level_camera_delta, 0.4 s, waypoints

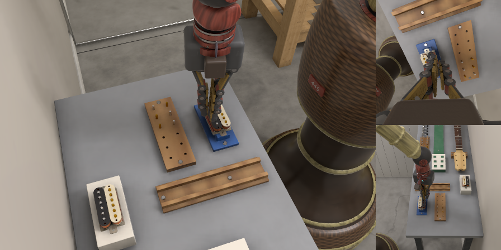R 39 559 460, 0 100 0, -100 0 -5, 3. Camera 644, 0 80 60, 100 0 0

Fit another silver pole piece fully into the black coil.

R512511504500500499497
